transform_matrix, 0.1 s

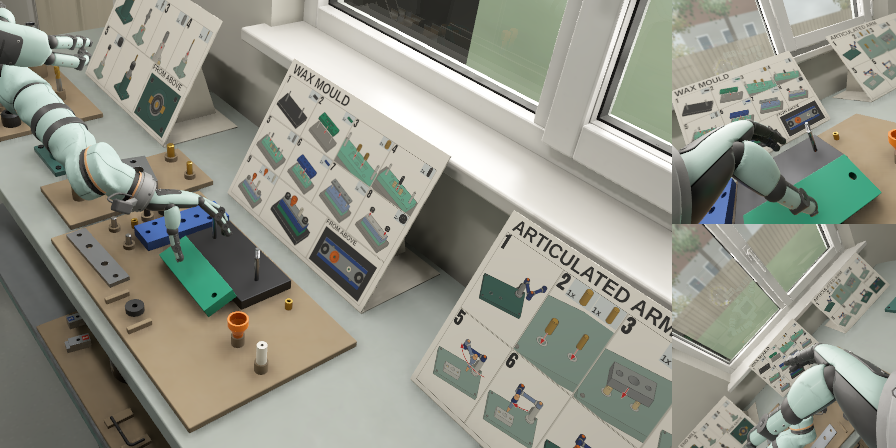R 352 100 502, 20 96 -17, 88 -26 -40, 81, tips 13 -10 103, 18 89 104, 3 90 105. L 539 199 94, 35 -37 -86, -92 -31 -24, 74, tips 13 5 105, 18 -83 105, 3 -82 105. Camera 419 -736 827, 28 76 -59, 95 -29 9
right matrix: 0.428 0.881 0.200 0.352 0.074 -0.255 0.964 0.100 0.901 -0.398 -0.175 0.502; gripper: 0.081; thumb: 0.013 -0.010 0.103; index: 0.018 0.089 0.104; middle: 0.003 0.090 0.105
left matrix: 0.174 -0.920 0.350 0.539 -0.875 -0.308 -0.374 0.199 0.452 -0.241 -0.859 0.094; gripper: 0.074; thumb: 0.013 0.005 0.105; index: 0.018 -0.083 0.105; middle: 0.003 -0.082 0.105

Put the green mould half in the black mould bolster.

right matrix: 0.427 0.882 0.201 0.352 0.073 -0.256 0.964 0.100 0.901 -0.397 -0.174 0.502
left matrix: 0.087 -0.900 0.426 0.526 -0.820 -0.308 -0.482 0.192 0.565 -0.308 -0.766 0.079; index: 0.018 -0.082 0.105
